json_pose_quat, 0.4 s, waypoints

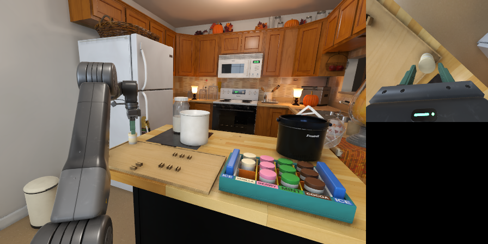R 378 578 81, 0 0 -100, 24 97 0, 57. Base. Camera 66 -331 337, 56 80 -22, 82 -57 2
{"arm": {"position": [0.378, 0.578, 0.081], "rotation": [0.002, -0.120, -0.993, 0.000], "gripper": 0.057}, "base": [0.000, 0.000, 0.000]}

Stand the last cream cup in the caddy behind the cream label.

{"arm": {"position": [0.378, 0.578, 0.063], "rotation": [0.000, -0.122, -0.993, -0.001]}}
